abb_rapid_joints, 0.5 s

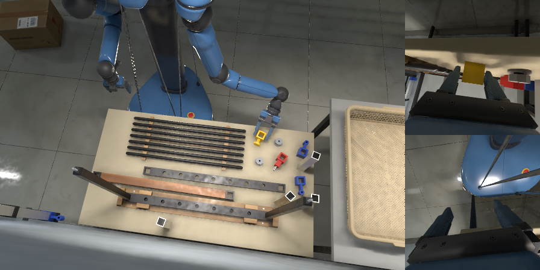R joints -4 -47 135 0 -92 0, 141 -210 637, -7 0 -100, -8 100 0, 94. L joints 84 9 74 53 -97 -104, 294 556 627, 77 -27 -57, 33 94 0, 55. Torso joints 520. Base. Camera 816 352 2010, -33 -6 -94, -14 99 -2
T_ROB_R: MoveAbsJ [-4.5,-47.1,134.7,0.3,-91.5,0.0], vmax, fine, tool0;
T_ROB_R: g_MoveTo 94.0;
T_ROB_L: MoveAbsJ [84.1,8.8,73.9,53.4,-96.6,-103.8], vmax, fine, tool0;
T_ROB_L: g_MoveTo 55.0;
Set_torso [520.4];
Set_base [0.0,0.0,0.0];

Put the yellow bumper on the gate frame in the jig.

T_ROB_L: MoveAbsJ [84.1,8.9,73.8,53.4,-96.6,-103.8], vmax, fine, tool0;
T_ROB_L: g_MoveTo 0.0;
Set_base [0.0,0.1,0.0];
